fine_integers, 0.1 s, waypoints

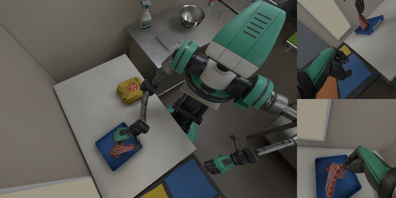R 600 -262 1016, 28 0 -96, 55 -82 16, 0, tips 9 40 125, 17 50 125, 3 53 127, -13 47 121, -27 49 109. L 391 236 1009, 20 -16 -97, -76 60 -25, 29, tips 15 -25 124, 21 -68 126, 4 -69 125, -13 -69 122, -27 -70 109. Base. Camera 639 -79 1916, -38 -21 -90, -56 83 5
59979,-26199,101625,28943,9075,4072,0,890,3988,12503,1748,4955,12510,254,5258,12732,-1257,4664,12117,-2719,4916,10915,39062,23603,100899,-13074,27096,-3462,2878,1472,-2475,12403,2111,-6838,12565,371,-6868,12542,-1289,-6891,12186,-2714,-7041,10944,0,0,0

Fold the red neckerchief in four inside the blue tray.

58928,-27063,104792,28027,10978,4095,0,1779,6730,11367,1914,3582,11922,491,4159,12207,-1254,4648,12109,-2798,4976,10911,39054,23610,100889,-13125,27104,-3443,2909,1498,-2386,12421,2111,-6833,12566,388,-6904,12560,-1279,-6832,12182,-2707,-7047,10942,-12,-12,3
